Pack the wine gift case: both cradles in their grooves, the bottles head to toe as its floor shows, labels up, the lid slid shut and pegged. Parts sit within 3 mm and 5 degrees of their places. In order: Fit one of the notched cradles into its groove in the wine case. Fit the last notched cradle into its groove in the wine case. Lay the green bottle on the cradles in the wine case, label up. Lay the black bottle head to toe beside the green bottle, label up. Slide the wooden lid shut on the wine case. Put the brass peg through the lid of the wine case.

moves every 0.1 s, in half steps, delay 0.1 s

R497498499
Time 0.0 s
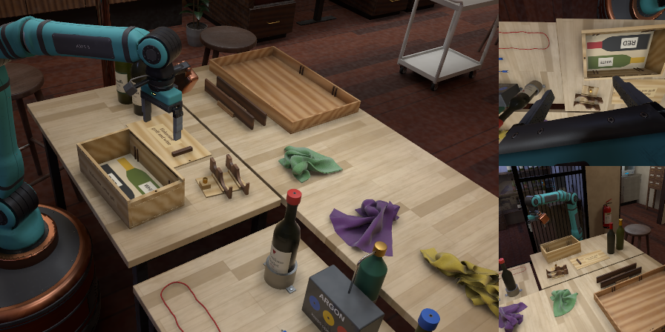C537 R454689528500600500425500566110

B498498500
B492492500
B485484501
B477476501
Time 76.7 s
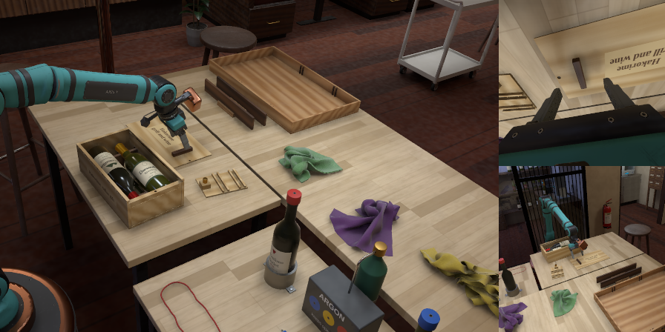C537 R459754610527594520441500580079

hold
hold
R500508500500500500461
R501518502
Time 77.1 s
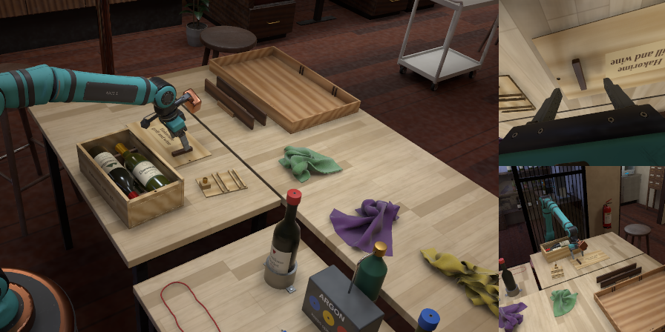C537 R459755610527594520440500580077

R505536504
R508546504
R507546503
R504536502
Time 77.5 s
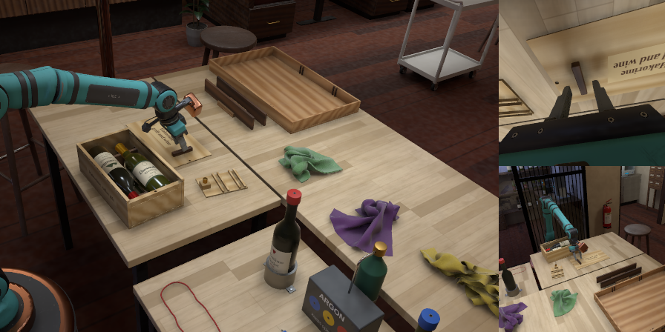C537 R460760610527594520441500580040

R500520500
hold
R500500500501502497500
hold
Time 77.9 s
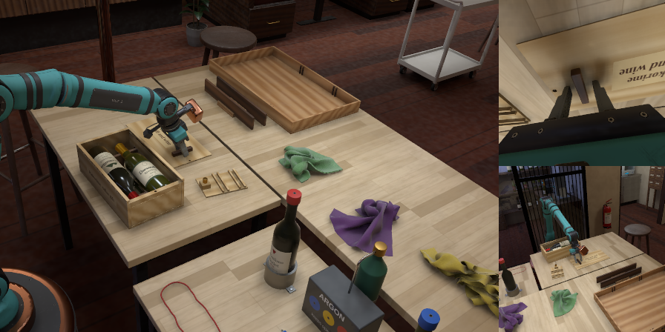C537 R461766611527594520440500580040

hold
R497496499500500500500
R497496499500500500460
hold
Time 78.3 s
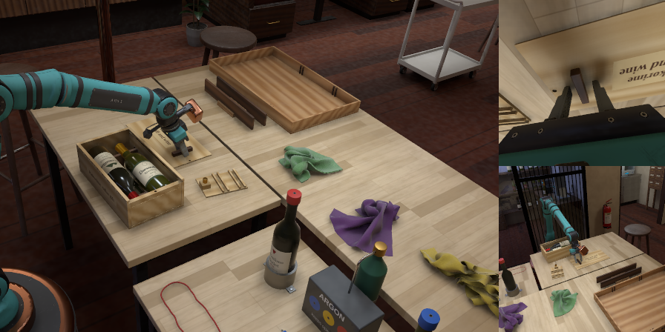C537 R461766611528594520441500581040

hold
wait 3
R499496498
R499486498
R499474498
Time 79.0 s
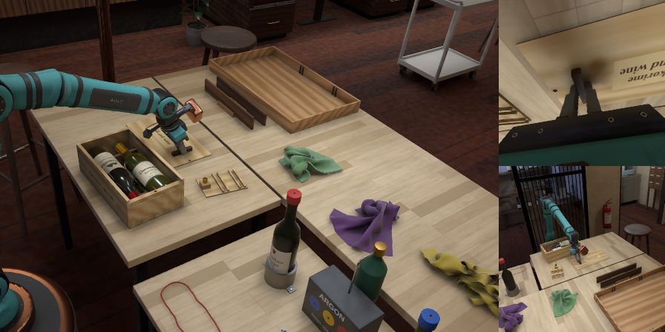C537 R461766611528594520441500581014

R499450496
R505428489
R513410469498500504500
R523400448497502507500
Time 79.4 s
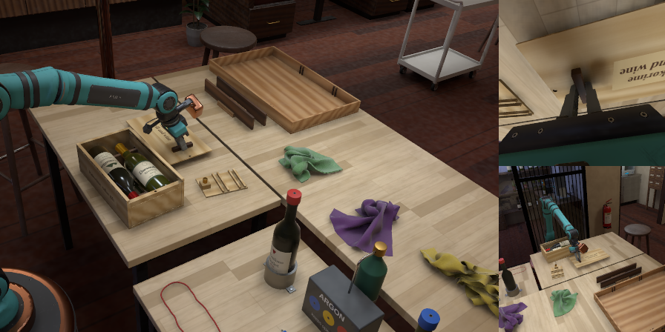C537 R461759610528594520441501581014

R532400428494502509500
R537402415494502509500
R539410407494502509500
R539418400496502508500
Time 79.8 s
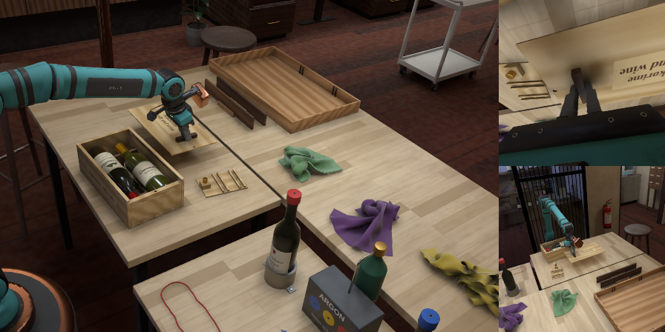C537 R466742599524596517442500581014

R538426395496502508500
R538432391497502507500
R537440386497502507500
R537448382500502507500
